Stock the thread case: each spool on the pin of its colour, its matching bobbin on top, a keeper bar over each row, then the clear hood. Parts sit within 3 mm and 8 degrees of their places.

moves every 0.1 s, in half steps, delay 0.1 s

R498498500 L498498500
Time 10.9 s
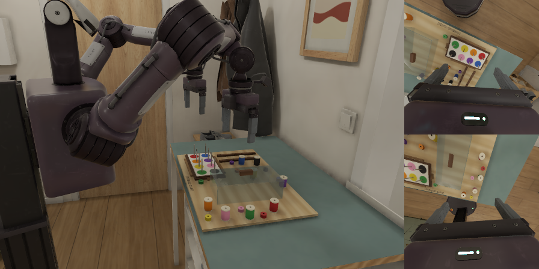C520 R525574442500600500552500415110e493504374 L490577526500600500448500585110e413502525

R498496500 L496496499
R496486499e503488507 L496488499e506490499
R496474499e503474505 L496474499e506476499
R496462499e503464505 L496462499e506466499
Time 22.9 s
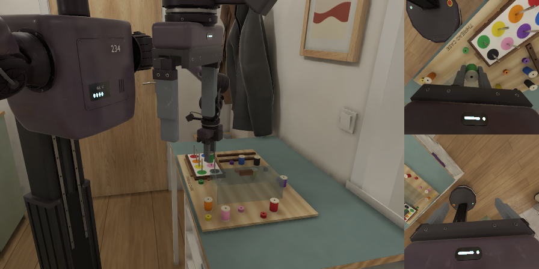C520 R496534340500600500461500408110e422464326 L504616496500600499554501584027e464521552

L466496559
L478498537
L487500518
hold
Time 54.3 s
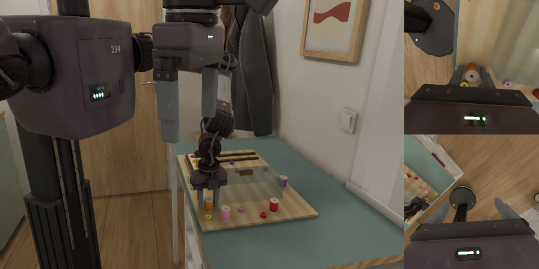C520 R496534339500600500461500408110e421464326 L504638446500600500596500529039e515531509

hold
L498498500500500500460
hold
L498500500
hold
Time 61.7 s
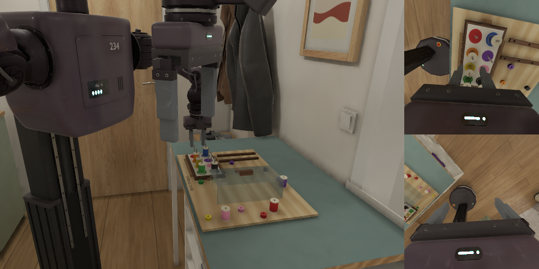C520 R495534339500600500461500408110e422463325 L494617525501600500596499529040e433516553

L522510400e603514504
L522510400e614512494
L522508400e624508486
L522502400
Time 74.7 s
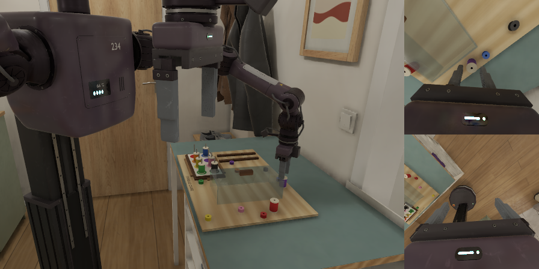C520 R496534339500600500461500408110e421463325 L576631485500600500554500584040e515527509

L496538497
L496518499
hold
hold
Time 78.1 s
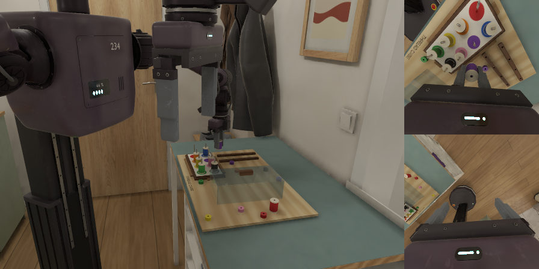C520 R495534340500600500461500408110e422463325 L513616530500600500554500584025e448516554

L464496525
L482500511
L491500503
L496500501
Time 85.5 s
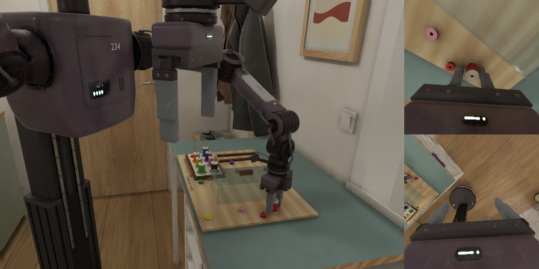C520 R496534339500600500461500408110e421463325 L559638445500600500574500567026e520529495

hold
hold
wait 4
L497498504
hold
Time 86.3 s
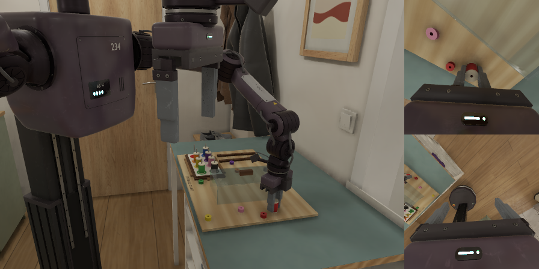C520 R496534339500600500461500408110e421463325 L558638445500600500574500567026e520529495

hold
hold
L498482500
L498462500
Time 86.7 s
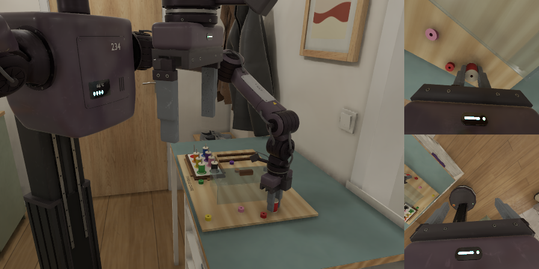C520 R496534339500600500461500408110e421463325 L558638445500600500574500567026e520529495

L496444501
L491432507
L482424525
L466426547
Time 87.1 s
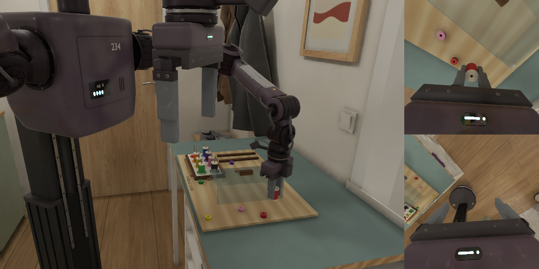C520 R496534339500600500461500408110e421463325 L557623447501600500574500567026e518521503

L450440569
L442456582e458474584
L440470585
L438478585
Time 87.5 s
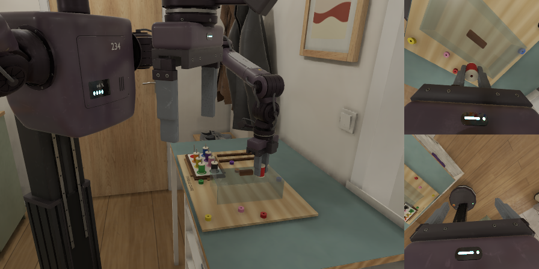C520 R495534340500600500461500408110e421463325 L545612464501600500574500567026e508516523

L438492585
L440504585
L440514585
L438518585
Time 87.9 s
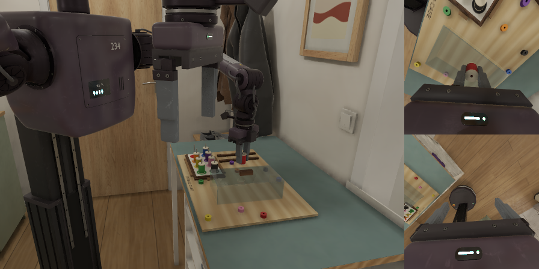C520 R496534339500600500461500408110e422463325 L532613484500600500574500567026e492517539

L438516585
L440512585
L438506585e401506537
L440502584e398506532
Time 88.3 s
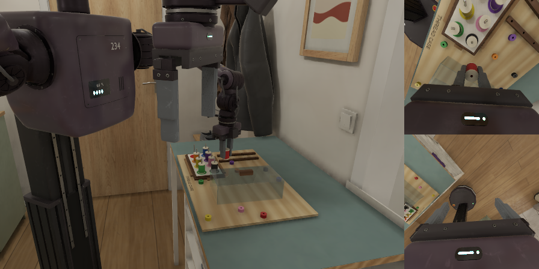C520 R496534340500600500461500408110e422463325 L519616503500600500574500567026e470518550

L440500582e399502522
L438498585e399498512
L438498585e398494506
L440498584e407492497
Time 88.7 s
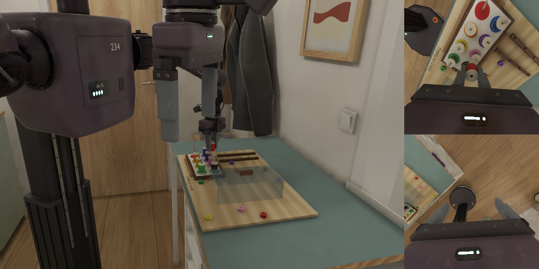C520 R496534340500600500461500408110e422463325 L506616522500600500574500567026e445518554

L440500584
L440500582
L448498571
L459498556e459494489
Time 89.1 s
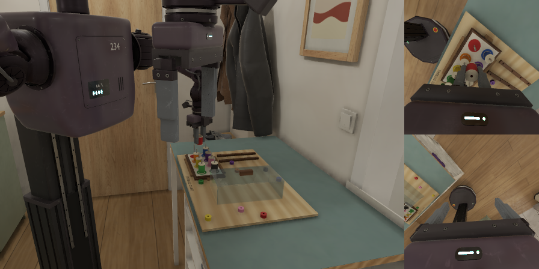C520 R496534340500600500461500408110e422463325 L494616538500600500574500567026e431515552

L474498534
L487498518
hold
hold
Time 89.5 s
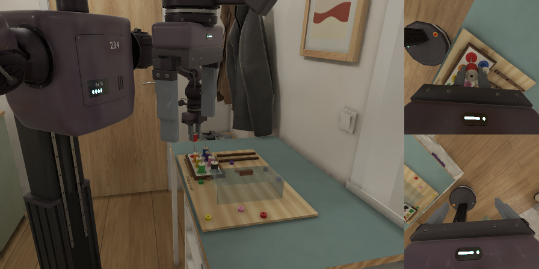C520 R496534339500600500461500408110e422463325 L490616545500600500574500567026e424513550

L496498499
hold
hold
hold
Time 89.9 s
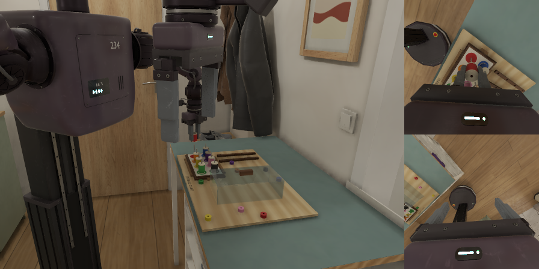C520 R496534340500600500461500408110e422463325 L490616545500600500574500567026e424513550

L498500498
L499500496
hold
hold
hold
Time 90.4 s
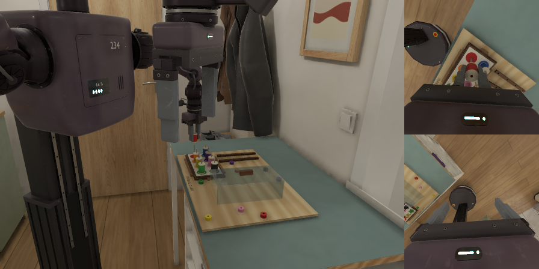C520 R496534339500600500461500408110e422463325 L490616545500600500574500567026e424513550

Re501508508 L498506500e502514500
L498516500
L498520498
L498518500
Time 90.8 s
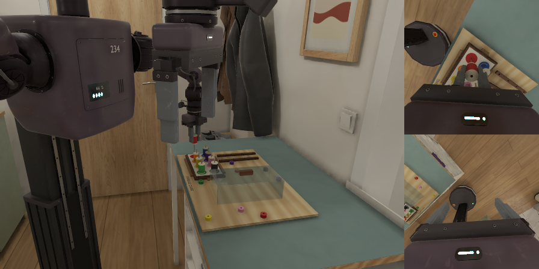C520 R496534340500600500461500408110e422464326 L490619545500600500574500567026e425516550

L496510499
hold
hold
hold
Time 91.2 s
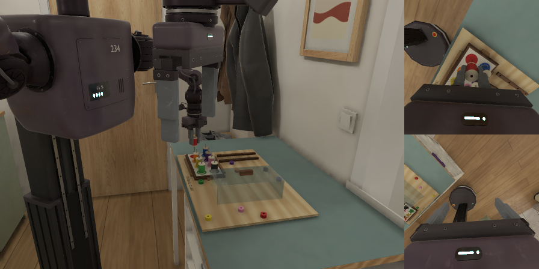C520 R496534339500600500461500408110e422464326 L490621545500600500574500567026e425516550

L498520500
L498542500
Re500500500 L498554498e525520506
L498556500e524524504
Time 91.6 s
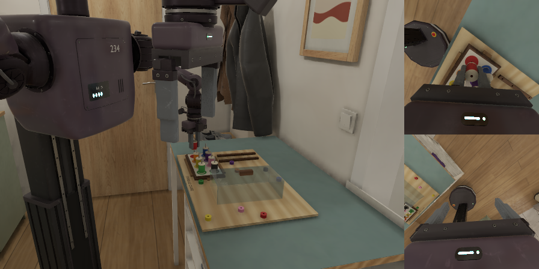C520 R496534340500600500461500408110e422464326 L490629545500600500574500567026e429518552

L498538500
L498516500500500500513
L496504499
hold
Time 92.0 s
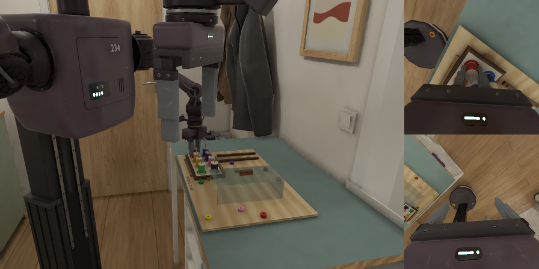C520 R496534339500600500461500408110e422463326 L490635545500600500574500567026e431520552

hold
L498500500
hold
L498498498
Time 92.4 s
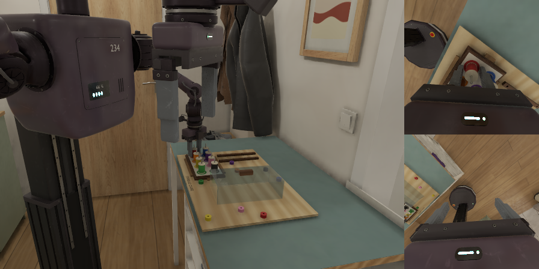C520 R496534340500600500461500408110e422463326 L490635545500600500574500567039e431520552

hold
hold
hold
L498474500
L498450500
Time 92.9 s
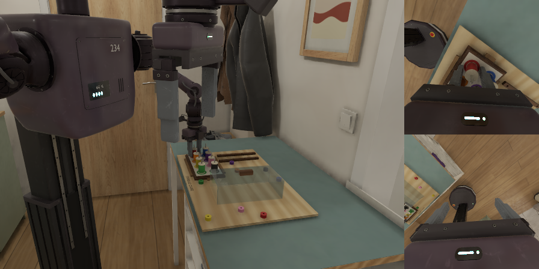C520 R496534339500600500461500408110e422463326 L490634545500600500574500567039e430519552

L496434499
Re502502500 L498428498e473484494
L507438495500502500500e488494496
L522456491500506500494
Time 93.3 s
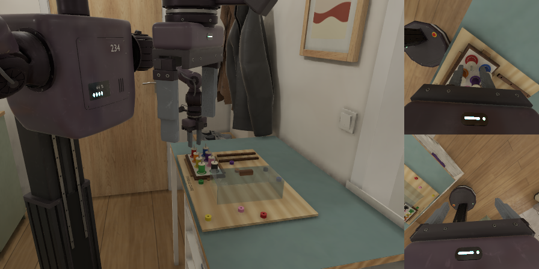C520 R495534339500600500461500408110e422464326 L490620545500600500574500567039e425516551

L551476486500512500500
L576492480500518500500
L591506474500522500500e601514516
L596518473500522500500e608514509
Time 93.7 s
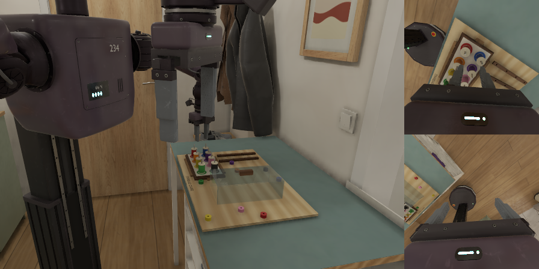C520 R496534340500600500461500408110e422464326 L503616541500600500581500558037e441517554

L594530473500522498500e614512498
L587542474500522498500e611512488
L576554478500520498500
L561560484500516498500
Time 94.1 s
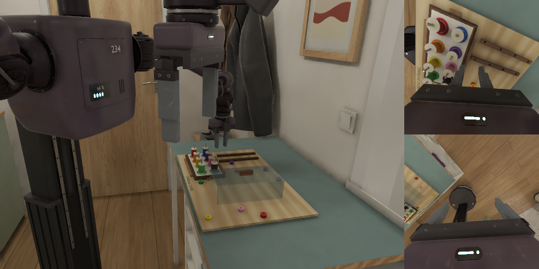C520 R496534339500600500461500408110e422464326 L522623536499600500589501546033e459519553

L536544490500510500500
L517518495
L502504498500502498500
hold
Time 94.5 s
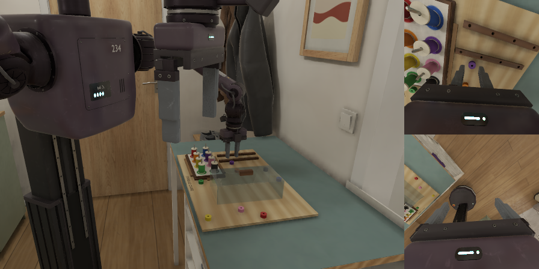C520 R496534339500600500461500408110e421463326 L532632533499600500593501538033e474519549

hold
hold
L500510498
L498522500
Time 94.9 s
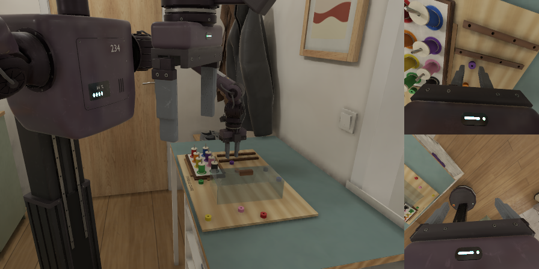C520 R496534339500600500461500408110e422463326 L532633533500600500593500537033e474519549

L498524500
L496522499
L496516499
L498510500
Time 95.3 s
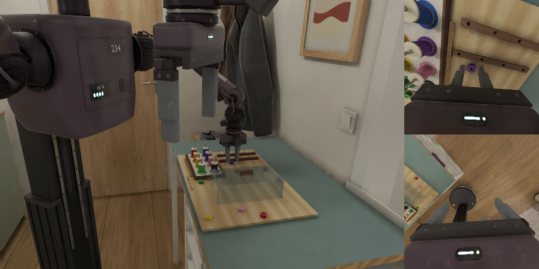C520 R496534339500600500461500408110e422463326 L532639533500600500593500537033e477520548

L498504500
hold
hold
L498498500502500500467
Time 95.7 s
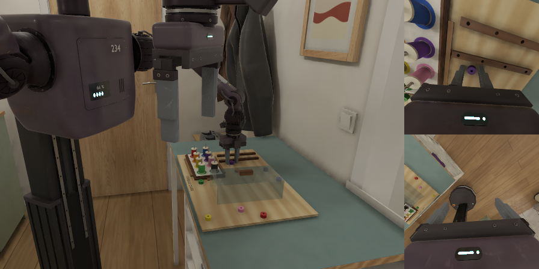C520 R496534339500600500461500408110e421463326 L532640533500600500593500537033e478520547

hold
L498500498
hold
L496498499
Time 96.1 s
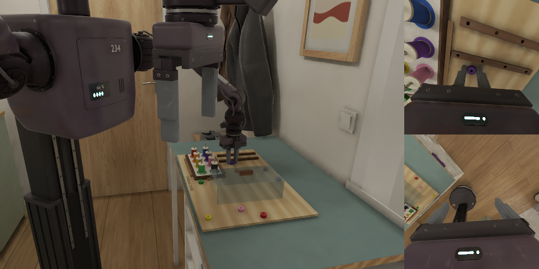C520 R496534339500600500461500408110e422463326 L532640533499600500593500537019e479520547

hold
hold
hold
L498484498
L496470497498500498500
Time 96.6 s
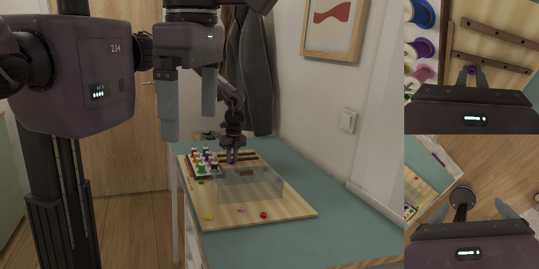C520 R496534340500600500461500408110e422463326 L532640533500600500593500537019e478520547

L488456500
L476444500
L455436501
L433436501e414498521
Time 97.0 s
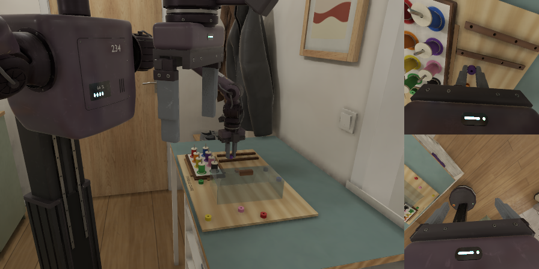C520 R496534340500600500461500408110e421463326 L529629533501600500593499537019e466518552

L420444503e410500516
L418456503e416498509
L429476501
L443494501
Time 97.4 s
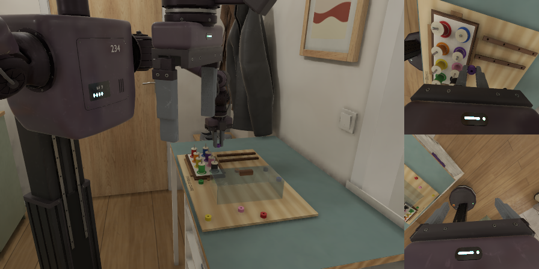C520 R495534340500600500461500408110e422464326 L512618534501600500593499537019e446518554

L465502501
L482502501
L492500501
hold
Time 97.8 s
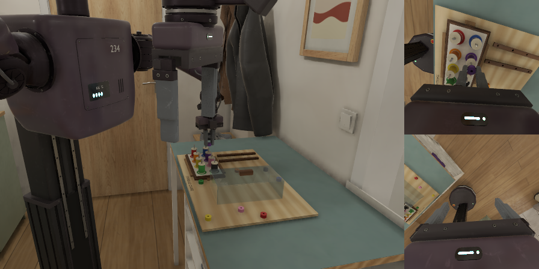C520 R496534339500600500461500408110e422464326 L506618535500600500593500537019e442517554

hold
L496504499
L496510499
L498516500
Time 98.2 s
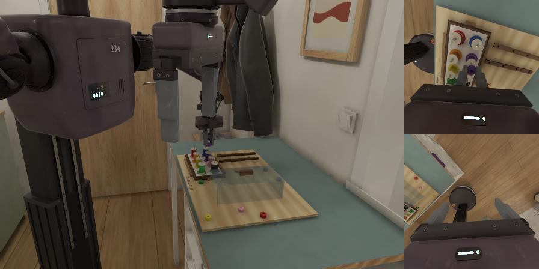C520 R496534339500600500461500408110e422464326 L506619535500600500593500537019e442517554

L498520500
L498518500
L496516499
L496516499
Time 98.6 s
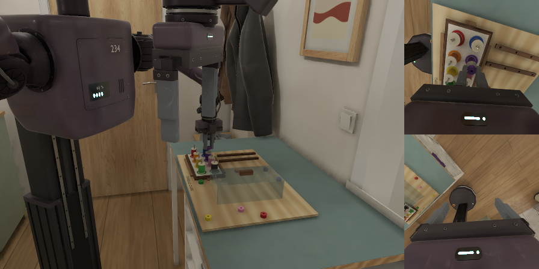C520 R496534339500600500461500408110e422464326 L506624535500600500593500537019e445517554

L496512499502500500514
L498506500
L498502500
hold
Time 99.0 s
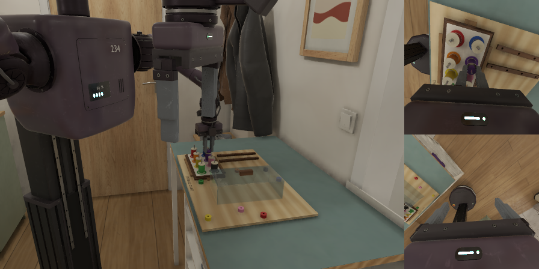C520 R496534339500600500461500408110e422464326 L506626535500600500593500537019e446517554

hold
hold
hold
hold
L498472498e488504502
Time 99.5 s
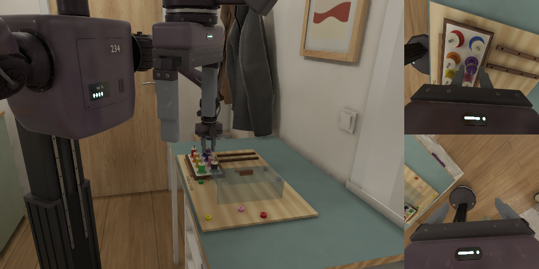C520 R496534339500600500461500408110e422464326 L506626535500600500593500537033e446517554

L498450498e478504500
L503452494
L514466486
L535486473
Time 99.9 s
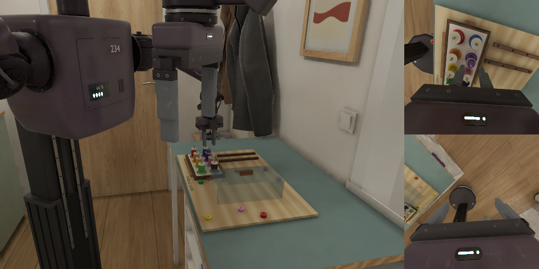C520 R495534339500600500461500408110e422464326 L507617533500600500593500537033e444517554

L555506462
L564524456
L566538452
L566546452
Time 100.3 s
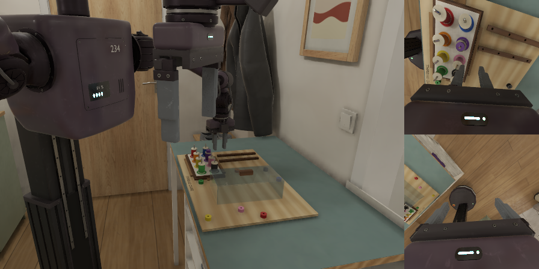C520 R496534340500600500461500408110e422464326 L520621525500600500593500537033e457518553

L562546455
L553538460
L542530468
L526516480
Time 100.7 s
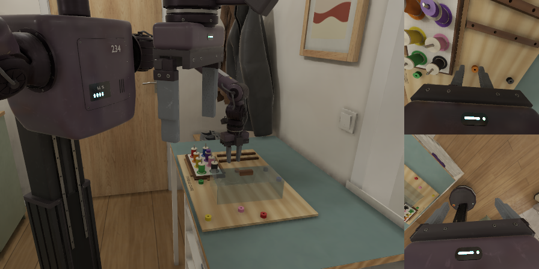C520 R496534339500600500461500408110e421464326 L534632515500600500593500537033e481520546

L512504490
hold
L498498498
hold
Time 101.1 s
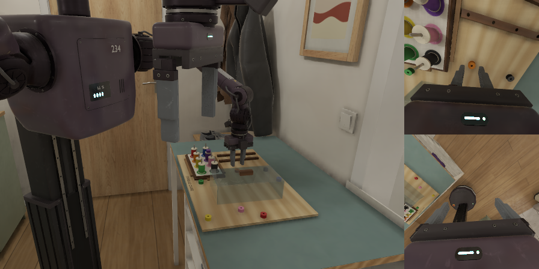C520 R496534340500600500461500408110e421464326 L536632514500600500593500537033e483520545

L498498500
hold
hold
hold
hold
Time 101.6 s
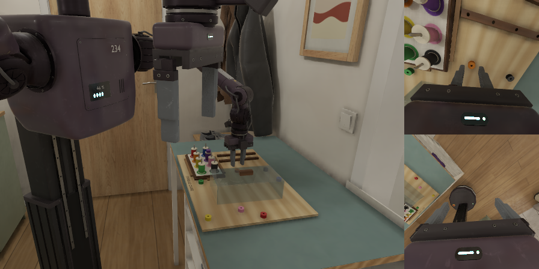C520 R496534339500600500461500408110e421464326 L536632514500600500593500537033e483520545

hold
L498508500498500500500
L498520500
L496526499
L498524500
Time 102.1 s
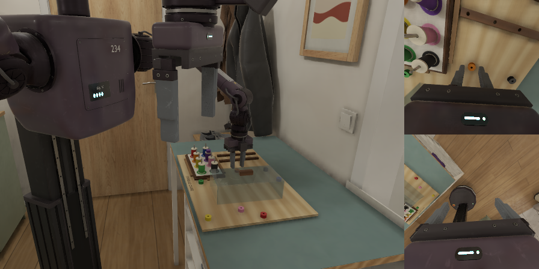C520 R496534339500600500461500408110e421464326 L536636514500600500593500537033e484521544

L498516500
L498510500
hold
L496500497
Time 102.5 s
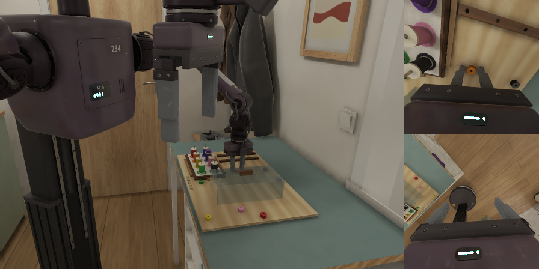C520 R496534339500600500461500408110e421464326 L536640514500600499593500537033e486522543

L498498498500500500467
hold
L498498500
hold
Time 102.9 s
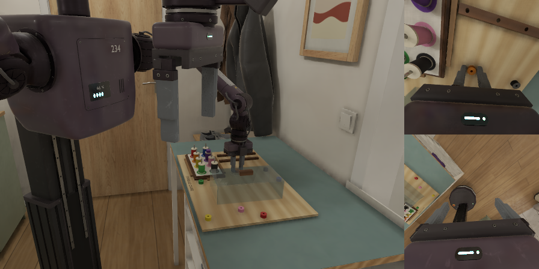C520 R496534339500600500461500408110e421464326 L536640514500600499593500537019e486522543

hold
hold
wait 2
L496478499
L492454501
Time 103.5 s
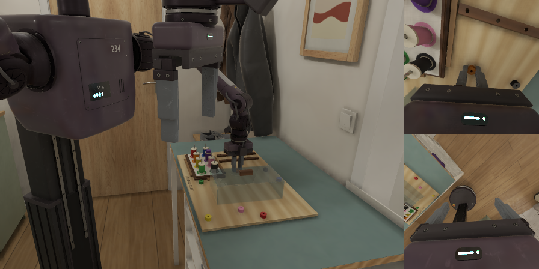C520 R496534339500600500461500408110e421464326 L536638514500600499593500537018e485521543

L470436509
L448428518
Re508500503 L429432527e407496536
L414442533e396502530
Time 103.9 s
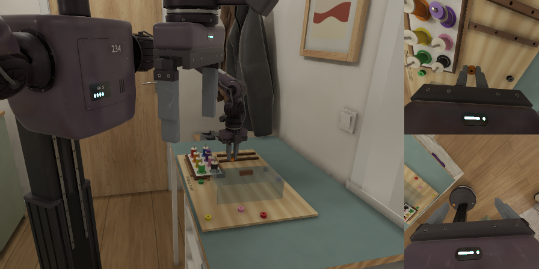C520 R496534339500600500461500408110e421464326 L526624518500600500593500537018e469519551

L409458534e395500522
L409474536e399496512
L409488534e400496504
L412498532
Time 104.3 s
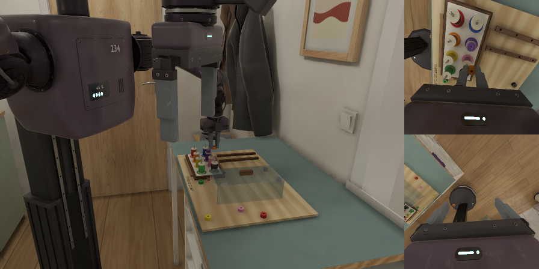C520 R496534340500600500461500408110e422464326 L507617526500600499593500537018e444519554

L423504528
L438506522
L461504514
L481500507
